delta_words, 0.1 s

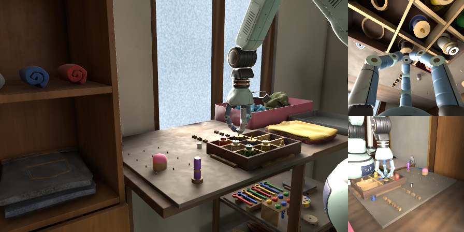R 230 275 970, 0 100 1, -84 1 -55, 15, tips 0 -15 146, 14 8 146, -13 7 146. Base. Camera 366, 0 23 97, 100 2 0

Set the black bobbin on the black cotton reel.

R down 5 close 15t500507497i489494494m511494494
